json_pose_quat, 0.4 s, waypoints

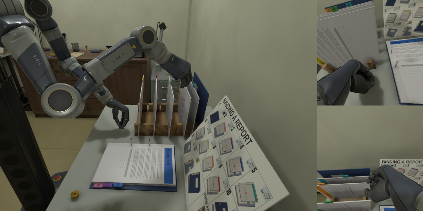R 625 -211 308, 28 52 -81, 82 -57 -8, 13, tips 15 33 124, 21 62 125, 4 61 125, -12 61 121, -28 64 110. L 381 -105 49, -7 -39 -92, -99 -6 10, 0, tips 15 -42 124, 22 -51 126, 4 -49 125, -12 -51 122, -28 -53 109. Base. Camera 339 -854 561, 26 84 -48, 96 -29 1
{"right": {"position": [0.625, -0.211, 0.308], "rotation": [0.177, -0.849, -0.429, -0.253], "gripper": 0.013, "thumb": [0.015, 0.033, 0.124], "index": [0.021, 0.062, 0.125], "middle": [0.004, 0.061, 0.125], "ring": [-0.012, 0.061, 0.121], "little": [-0.028, 0.064, 0.110]}, "left": {"position": [0.381, -0.105, 0.049], "rotation": [0.170, 0.719, -0.665, 0.109], "gripper": 0.000, "thumb": [0.015, -0.042, 0.124], "index": [0.022, -0.051, 0.126], "middle": [0.004, -0.049, 0.125], "ring": [-0.012, -0.051, 0.122], "little": [-0.028, -0.053, 0.109]}, "base": [0.000, 0.000, 0.000]}

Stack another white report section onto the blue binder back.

{"right": {"position": [0.721, -0.121, 0.295], "rotation": [0.092, -0.790, -0.559, -0.235], "index": [0.021, 0.061, 0.125], "ring": [-0.012, 0.061, 0.122], "little": [-0.027, 0.064, 0.109]}, "left": {"position": [0.381, -0.105, 0.050], "thumb": [0.015, -0.044, 0.123], "index": [0.021, -0.049, 0.125]}}
